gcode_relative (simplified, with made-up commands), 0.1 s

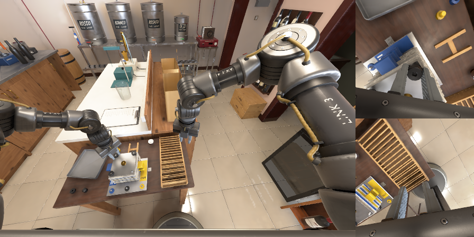R 464 -37 1121, 0 0 -100, -26 -97 0, 30. L 461 366 967, 0 0 -100, 80 -60 0, 25. Base. Head 0 46. Camera 130 0 1617, 70 0 -72, 0 -100 0

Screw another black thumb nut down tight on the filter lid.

T2 G91 G1 X-0.6 Y0.4 Z0.0 A0.0 B0.0 C0.0 S38.4
